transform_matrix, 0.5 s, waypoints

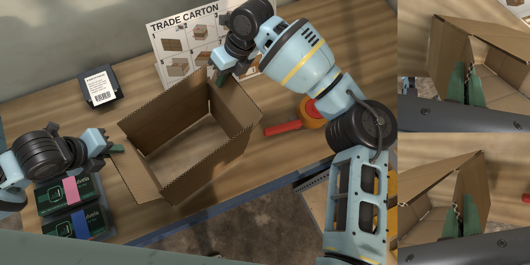R 557 -235 271, -9 28 -96, 29 -91 -29, 3. L 447 65 265, 17 -51 -84, 26 -80 54, 3. Base. Camera 189 -76 967, 33 -9 -94, -27 -96 -1
right matrix: 0.953 0.290 -0.090 0.557 0.304 -0.911 0.280 -0.235 -0.001 -0.294 -0.956 0.271; gripper: 0.003
left matrix: 0.950 0.264 0.167 0.447 0.312 -0.801 -0.510 0.065 -0.001 0.537 -0.844 0.265; gripper: 0.003
base: 0.000 0.000 0.000

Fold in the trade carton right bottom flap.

right matrix: 0.951 0.295 -0.090 0.557 0.308 -0.913 0.268 -0.235 -0.003 -0.282 -0.959 0.255; gripper: 0.024
left matrix: 0.951 0.261 0.168 0.447 0.310 -0.800 -0.514 0.065 0.000 0.540 -0.841 0.251; gripper: 0.001
